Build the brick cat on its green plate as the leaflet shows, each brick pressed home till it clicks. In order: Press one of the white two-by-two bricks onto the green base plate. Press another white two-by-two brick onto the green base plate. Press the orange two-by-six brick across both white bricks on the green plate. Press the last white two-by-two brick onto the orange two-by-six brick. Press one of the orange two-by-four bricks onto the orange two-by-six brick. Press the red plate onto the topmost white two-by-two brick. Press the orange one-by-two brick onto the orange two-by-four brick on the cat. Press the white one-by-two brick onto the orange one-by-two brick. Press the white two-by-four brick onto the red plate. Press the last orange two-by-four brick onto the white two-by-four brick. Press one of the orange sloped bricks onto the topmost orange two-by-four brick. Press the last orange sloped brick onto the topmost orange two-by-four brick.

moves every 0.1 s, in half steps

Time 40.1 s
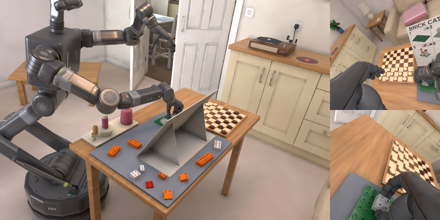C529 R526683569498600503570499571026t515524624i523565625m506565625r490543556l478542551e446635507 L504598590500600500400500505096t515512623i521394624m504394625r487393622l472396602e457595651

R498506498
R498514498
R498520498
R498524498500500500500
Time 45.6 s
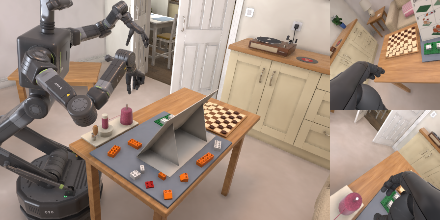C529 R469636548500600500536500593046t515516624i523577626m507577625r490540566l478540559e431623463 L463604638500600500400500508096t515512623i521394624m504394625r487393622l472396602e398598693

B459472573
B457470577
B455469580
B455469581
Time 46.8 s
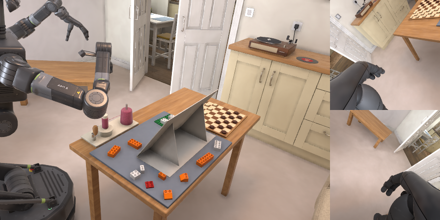C529 R427636569500600500481500598046t515516624i523577626m507577625r490540566l478540559e440623478 L374604643500600500411500454096t515512623i521394624m504394625r487393622l472396602e290598656

B497497504
B496492500
B493483500
B488474500
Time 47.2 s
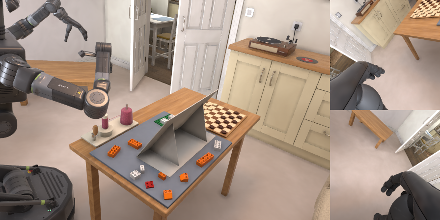C529 R427637568500600499481501598046t515516624i523577626m507577625r490540566l478540559e441623475 L374605642500600499412500453096t515512623i521394624m504394625r487393622l472396602e290598652

B484466501
B480459501
B477451502
B474446502
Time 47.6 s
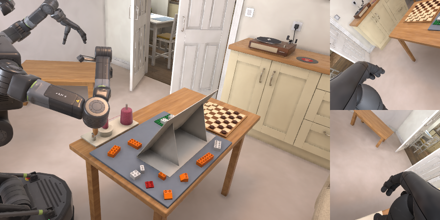C529 R431636549500600500480500598046t515516624i523577626m507577625r490540566l478540559e445623457 L378604622500600500412500453096t515512623i521394624m504394625r487393622l472396602e294598634

B473443502
B471439502
B470436502
B469435503
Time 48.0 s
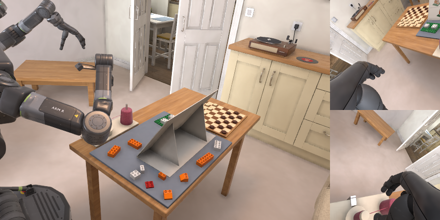C529 R437636523500600500480500598046t515516624i523577626m507577625r490540566l478540559e451623431 L383604596500600500412500453096t515512623i521394624m504394625r487393622l472396602e298598607

B469434502
B469435502
B470438502
B472441502
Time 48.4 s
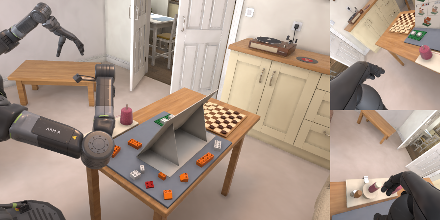C529 R443636494500600500479500598046t515516624i523577626m507577625r490540566l478540559e458623403 L389604566500600500412500452096t515512623i521394624m504394625r487393622l472396602e304598577

B473444502
B476449502
B479456502
B482462501
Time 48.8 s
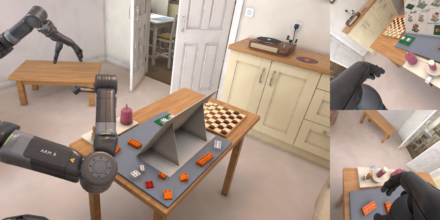C529 R448636473500600500479500598046t515516624i523577626m507577625r490540566l478540559e464623380 L393604545500600500412500452096t515512623i521394624m504394625r487393622l472396602e309598554

B485469501
B490478501
B494486501
B498494500
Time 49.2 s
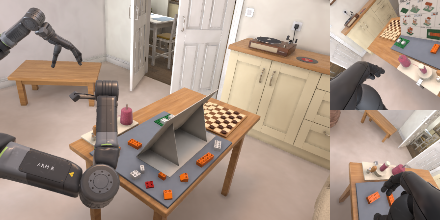C529 R451636460500600500478500598046t515516624i523577626m507577625r490540566l478540559e467623370 L396604532500600500413500451096t515512623i521394624m504394625r487393622l472396602e311598543

B503495503
B511489509
B520480518
B529472524
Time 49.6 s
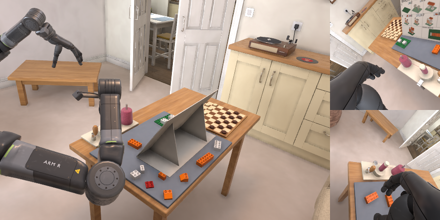C529 R454636463500600500476500597046t515516624i523577626m507577625r490540566l478540559e474623372 L397604534501600500414501449096t515512623i521394624m504394625r487393622l472396602e314598541

B536465530
B542459534
B546456538
B549453540
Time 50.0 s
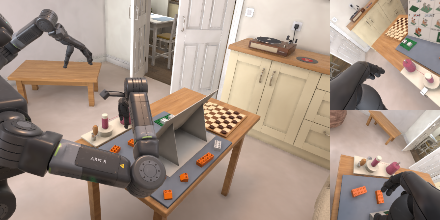C529 R473636471500600500467500594046t515516624i523577626m507577625r490540566l478540559e500623382 L410604536500600500419500441096t515512623i521394624m504394625r487393622l472396602e325598536

B550453541
B550453541
B547456539
B543459536
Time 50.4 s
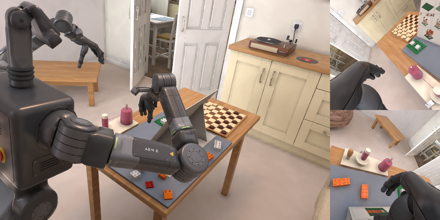C529 R494636484500600500456500590046t515516624i523577626m507577625r490540566l478540559e530623399 L423604542500600500427500432096t515512623i521394624m504394625r487393622l472396602e338598531

B538463532
B531469526
B524476520
B515485513
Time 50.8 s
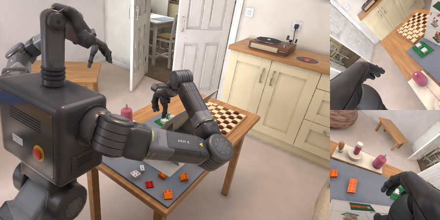C529 R507637494499600500449500586046t515516624i523577626m507577625r490540566l478540559e549623413 L432604546500600500432500427096t515512623i521394624m504394625r487393622l472396602e347598528

hold
hold
hold
hold
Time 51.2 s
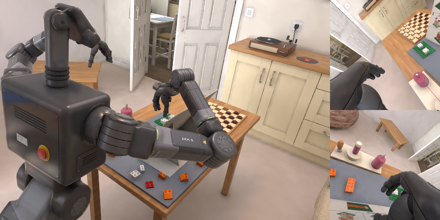C529 R506636495500600500448500585046t515516624i523577626m507577625r490540566l478540559e551623414 L431604546500600500433500426096t515512623i521394624m504394625r487393622l472396602e348598528

hold
hold
hold
hold
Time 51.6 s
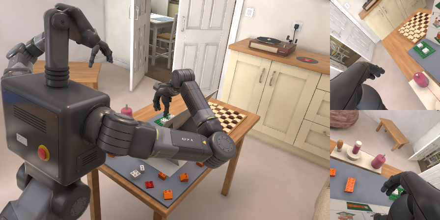C529 R507636496500600500448500585046t515516624i523577626m507577625r490540566l478540559e551623414 L432604546500600500433500426096t515512623i521394624m504394625r487393622l472396602e349598528

hold
hold
hold
R517478494500496500500
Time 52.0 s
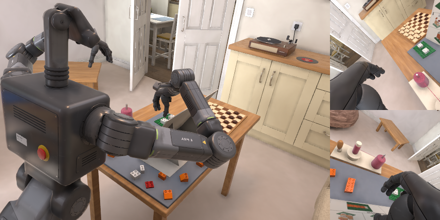C529 R507636496500600500448500585046t515516624i523577626m507577625r490540566l478540559e551623414 L432604546500600500433500426096t515512623i521394624m504394625r487393622l472396602e348598528

R536454489500490500500
R559428484500486500500
R569416481500484500500
R580414478500484500500
